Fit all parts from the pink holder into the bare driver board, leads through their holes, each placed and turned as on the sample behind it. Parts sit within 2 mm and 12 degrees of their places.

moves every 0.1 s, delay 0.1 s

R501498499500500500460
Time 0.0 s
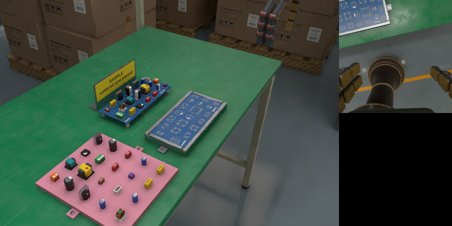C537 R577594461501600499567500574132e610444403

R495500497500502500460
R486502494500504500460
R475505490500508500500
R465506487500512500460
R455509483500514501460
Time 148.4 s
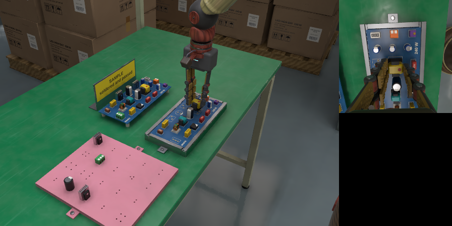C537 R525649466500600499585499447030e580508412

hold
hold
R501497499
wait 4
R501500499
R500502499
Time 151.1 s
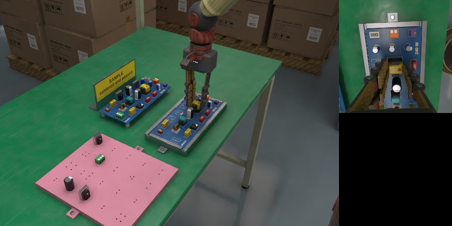C537 R525650466501600499585499447030e579509412

R501501499
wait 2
R501499500
hold
R501499500500500500510
R501499500500500500506
hold
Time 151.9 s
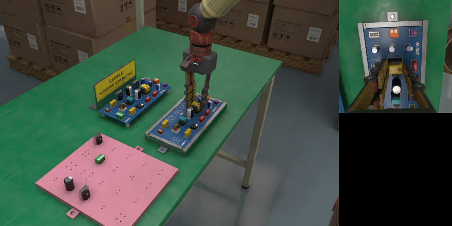C537 R525651466501600499585499447030e579510412

hold
hold
hold
R502497500
R502494500
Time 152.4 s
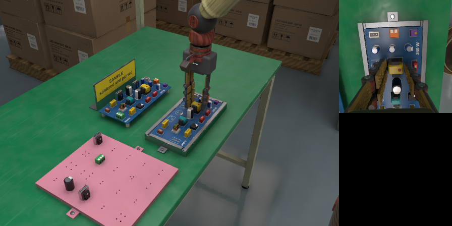C537 R525652466501600499585499447036e579510412

R501489500
R501482499
R497478497500500500488
R487476493
R474478486
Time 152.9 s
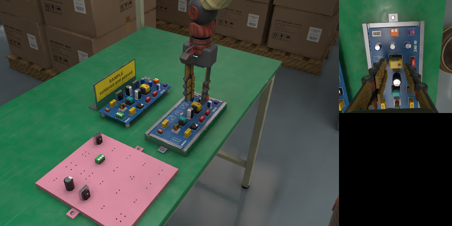C537 R524644466501600499585499447036e580506410

R459484479
R451490474
R448496472
R447497473
R448498472
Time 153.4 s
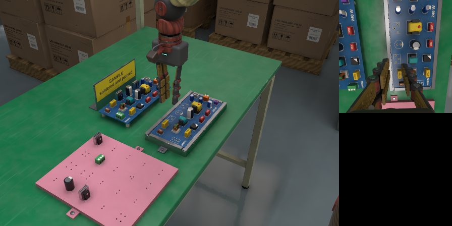C537 R500639454502600500585498447024e571508403

R449498473
R449498473
R449499473
R449500473
R451502474
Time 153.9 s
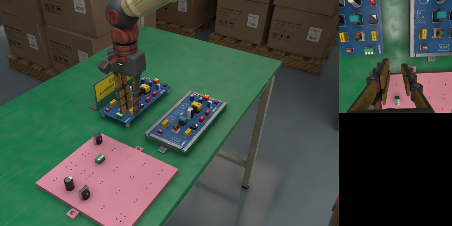C537 R472639440502600500585498447024e556519397

R455506476
R463511480
R476517487
R487518493
R496513497
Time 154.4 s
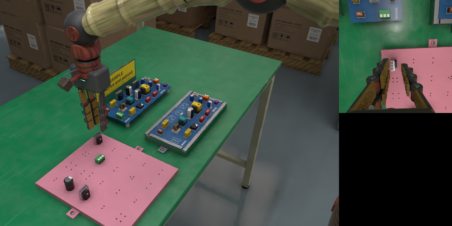C537 R452646430502600500585498447024e543537391

R501507499501500501500
hold
hold
hold
hold
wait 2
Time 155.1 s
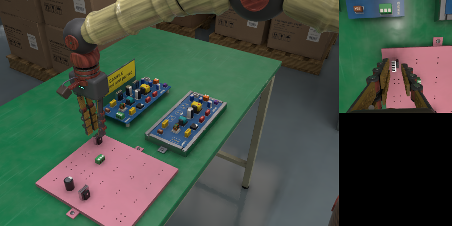C537 R451649429501600500585499447024e542540391

hold
R503498500
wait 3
R501504500
R501510500
R502513499
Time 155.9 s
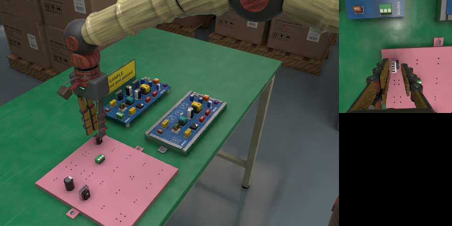C537 R451650429501600500585499447024e542541391

R501508500500500501488
R502503500
hold
hold
hold
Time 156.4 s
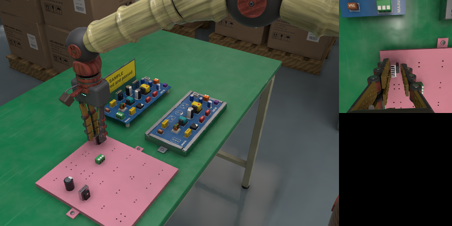C537 R452654429501600500585500447019e541543392

hold
R501497500
R502493499500500500496
R503486500
R507473502
R515463506
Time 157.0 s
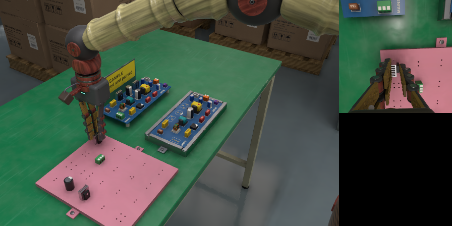C537 R452652429501600500585500447015e541542391

R531462514
R547469522
R556480528
R559490529499500499500
R560498528
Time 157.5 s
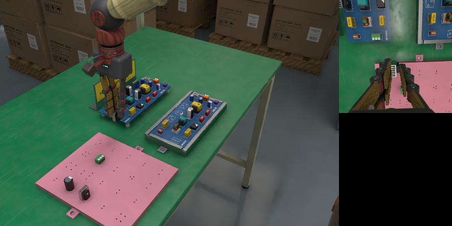C537 R469637438500600501585500447015e554520394

R559500528
R555502526
R549506523
R538512517
R526517512
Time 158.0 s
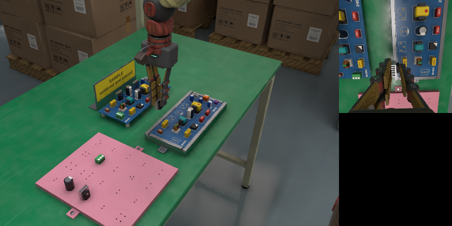C537 R498638452500600499585499447015e568509401

R513518506
R504516502500500500500
R501511499
R502507499
R502502500
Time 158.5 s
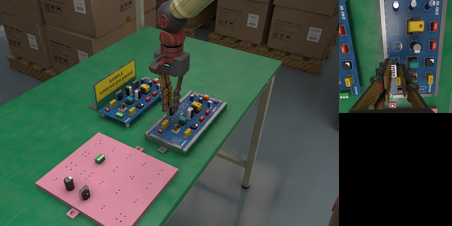C537 R504647455501600499585499447015e569512405

hold
R501498500
hold
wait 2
R501498499
hold
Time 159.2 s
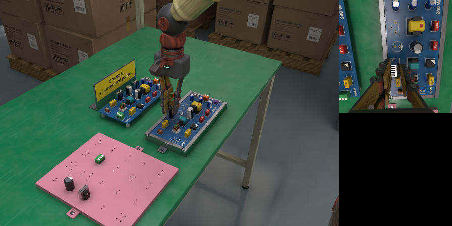C537 R505648455501600499585499447015e569512405

hold
R501498500
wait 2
R501500500
R501501501
R502502501
R502502501
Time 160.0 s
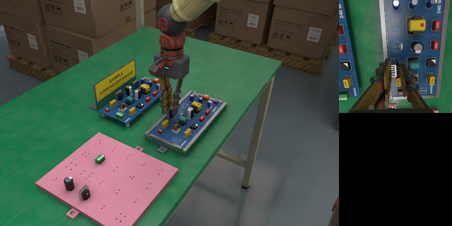C537 R504649455501600499585499447015e569513405

R502503500
R502502500
R502501500
R502501500
hold
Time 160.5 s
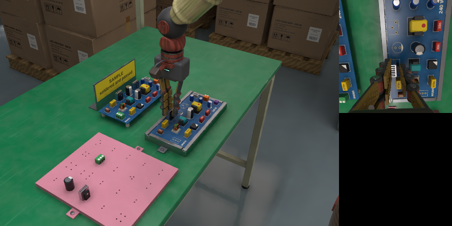C537 R504651455501600499585499447015e568514406

R501500500
hold
hold
R501499500500500501510
R501499500500500501506
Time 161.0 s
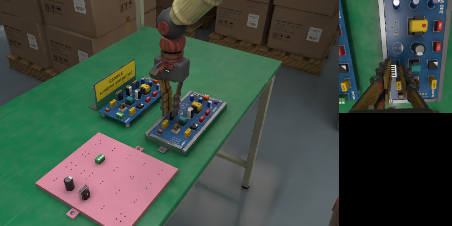C537 R504651455501600499585499447015e568514406

hold
hold
hold
hold
R502496500
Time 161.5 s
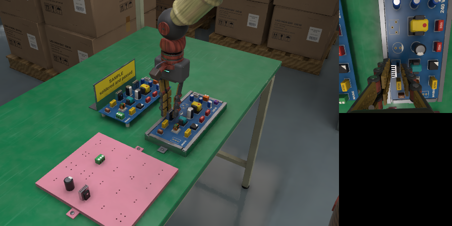C537 R504652455500600499585499447021e568514406

R502493500
R502488500
R501483500
R496479495500499500509
R489477487500497500500
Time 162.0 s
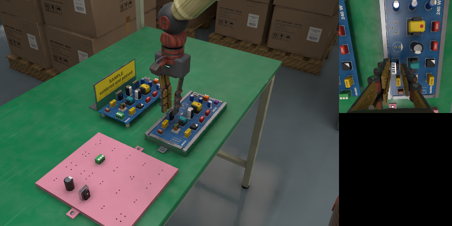C537 R504647455500600500585500447022e569512405

R479480475500493499500
R469485465500490500500
R463491458500488500500
R462495457500486500500
R462497457500485500500
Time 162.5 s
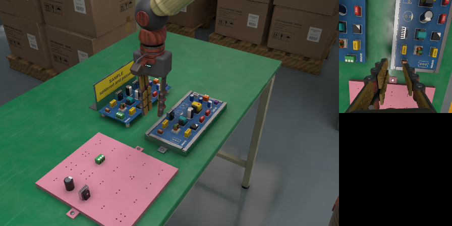C537 R489639439501600500592499461031e565509396

R463498457500485500500
R463498457499485500500
R462498457499486501500
R462498457500486501500
R462498456500485501500
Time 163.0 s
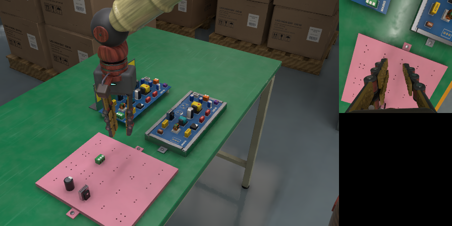C537 R468639416501600500599499487031e554515385

R462499457499485501500
R463500457499485501500
R465502459500486500500
R468505463500488500500
R475510470499491501500
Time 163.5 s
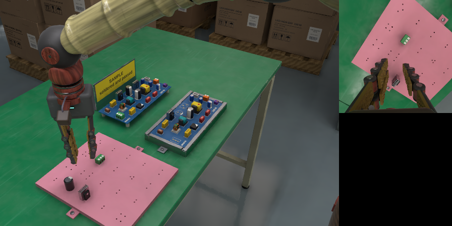C537 R448640394502600501599498514031e542526373

R483515480499493501500
R491515489500496501500
R498511496
R501505499
hold
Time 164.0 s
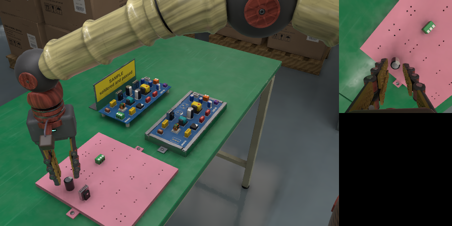C537 R441648386502600501597498522031e536538369

R502499500
hold
hold
R502503501
R501508501
R502509501
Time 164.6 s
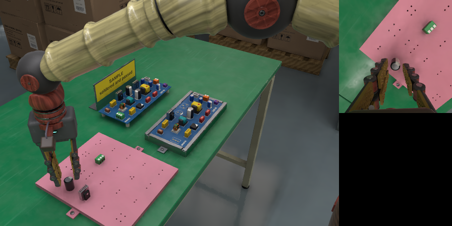C537 R441649387501600500598499522031e536538369

R501506500500500501487
R502501500
hold
R502497500500500500500
hold
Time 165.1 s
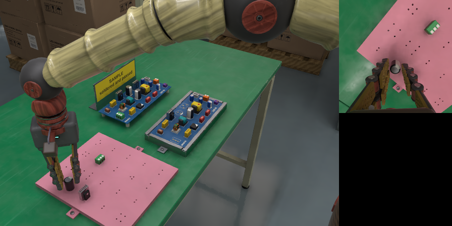C537 R441652387501600500598499522023e536540369

hold
R501498500
R501494500500500500496
R502487500
R505474502500504500500
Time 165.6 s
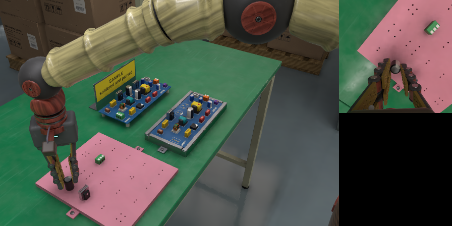C537 R440652387501600500598499522020e536541369

R509463507500509500500
R519458519500515500500
R529462530499520500500
R537473540499523500500
R541486543500525499500
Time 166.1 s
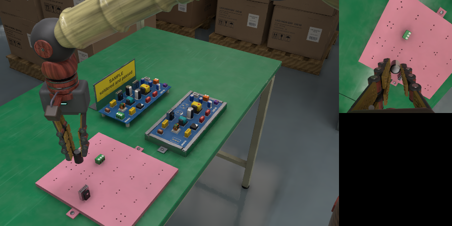C537 R449634396500600500600500498020e543525372

R542494545500526499500
R542497544500526499500
R543498545500525499500
R543498545500525499500
R543498545501526500500
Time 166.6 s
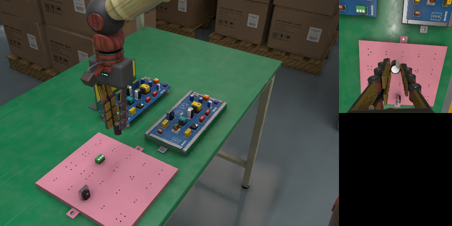C537 R471632419501600499588499453020e555512384

R543498545501526500500
R543498545500525499500
R542498545500525499500
R542499545500526499500
R542500544501525500500
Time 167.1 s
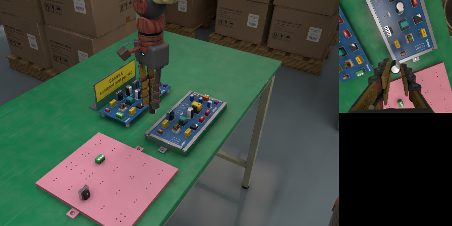C537 R493632443501600498557498418020e566506395

R540503540501523500500
R535506535501520499500
R526512527500514499500
R517517518500509500500
R509521509501505500500
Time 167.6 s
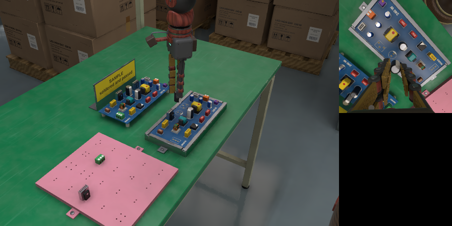C537 R510637461501600498525498403020e575506405

R503522502
R501518499
R501511499
R501504500
hold
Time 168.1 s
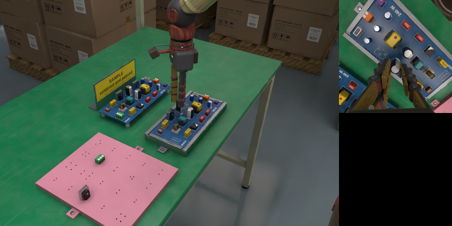C537 R511647462501600499522499402020e573511409

R501498500
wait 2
R501500500500499500500
R500501500
R501502500
R502502500
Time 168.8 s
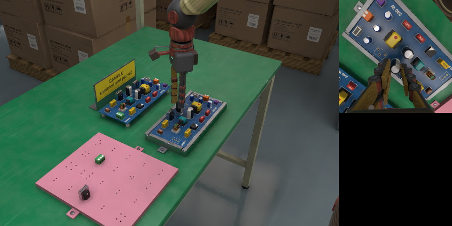C537 R511647463501600499523499403020e573512409

R502502500
R502501500
R501501500
hold
hold
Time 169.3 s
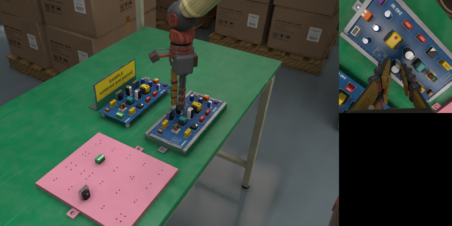C537 R511649463501600499523499403020e572513409

R502499500
hold
hold
R501499500500500500510
R501499499500500500506
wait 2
R502499500
hold
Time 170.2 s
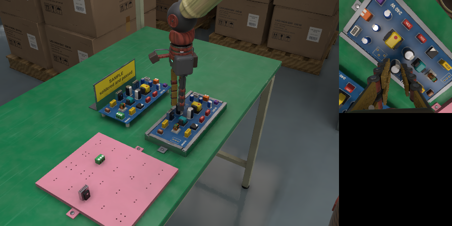C537 R511650462501600499523499403025e572513409

R502496500
R501494500
R501491500
R501487500
R497483494500499500500
